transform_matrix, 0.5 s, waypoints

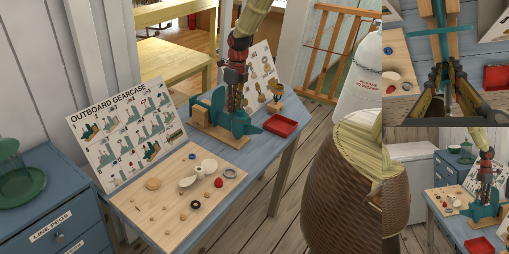R 618 -21 161, 0 0 -100, 17 -98 0, 15. Base. Camera -74 651 764, 67 -45 -60, -56 -83 0
matrix: 0.985 0.173 -0.004 0.618 0.173 -0.985 0.001 -0.021 -0.004 -0.001 -1.000 0.161; gripper: 0.015
base: 0.000 0.000 0.000

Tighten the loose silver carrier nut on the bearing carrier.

matrix: 0.934 0.357 -0.006 0.619 0.357 -0.934 -0.001 -0.020 -0.006 -0.001 -1.000 0.168; gripper: 0.017
